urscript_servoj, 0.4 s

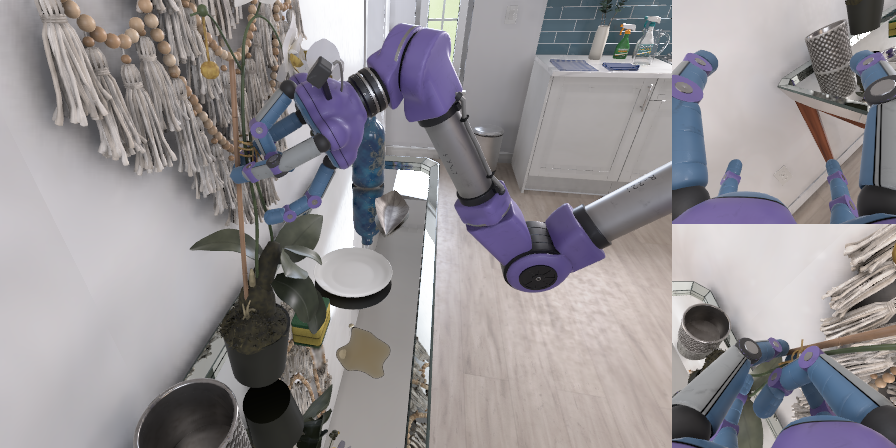R joints 37 9 113 58 -104 116, 745 -218 1252, 85 30 -44, 33 -94 0, 2, tips 0 -4 177, -25 0 113, -2 18 173, -80 0 179. L joints -5 35 86 141 -49 26, 640 337 906, 77 -63 -7, -58 -74 35, 195, tips 0 110 179, 110 0 179, 0 -110 179, -110 0 179. Camera 584 248 1466, 7 -84 -54, -100 -6 -3
servoj([0.6467, 0.1556, 1.9681, 1.0089, -1.8103, 2.0319]) # right
rq_move(252) # right
set_thumb([0.000, -0.004, 0.177]) # right
set_index([-0.025, 0.000, 0.113]) # right
set_middle([-0.002, 0.018, 0.173]) # right
set_ring([-0.080, 0.000, 0.179]) # right
servoj([-0.0871, 0.6095, 1.4995, 2.4642, -0.8501, 0.4451]) # left
rq_move(0) # left
set_thumb([0.000, 0.110, 0.179]) # left
set_index([0.110, 0.000, 0.179]) # left
set_middle([0.000, -0.110, 0.179]) # left
set_ring([-0.110, 0.000, 0.179]) # left

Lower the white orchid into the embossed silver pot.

servoj([0.7882, 0.1344, 1.9047, 1.1033, -1.9327, 2.0774]) # right
rq_move(255) # right
set_thumb([0.000, 0.006, 0.169]) # right
set_middle([0.000, 0.009, 0.168]) # right
servoj([-0.0873, 0.6099, 1.4990, 2.4659, -0.8508, 0.4443]) # left
